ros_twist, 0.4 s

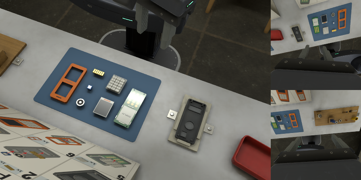R 428 -155 1072, 0 0 -100, 0 -100 0, 110. L 409 220 1019, -1 0 -100, -30 -95 0, 47. Camera 735 313 1386, -47 -18 -87, -40 91 3

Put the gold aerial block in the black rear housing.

right_twist: {linear: {x: -0.001, y: -0.010, z: 0.004}, angular: {x: 0.00, y: 0.00, z: 0.00}}
right_gripper: {position: 0.110}
left_twist: {linear: {x: 0.009, y: -0.170, z: -0.156}, angular: {x: 0.00, y: 0.00, z: -1.39}}
left_gripper: {position: 0.019}
